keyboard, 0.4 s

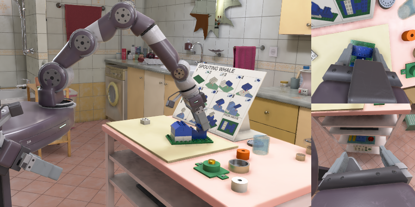R -249 299 677, 59 58 56, 71 -5 -70, 94. L 185 320 1149, 42 90 9, 19 1 -98, 62. Base. Camera 391, 1 21 98, 100 -2 0

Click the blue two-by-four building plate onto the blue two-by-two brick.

R> d1 L> r5 z15
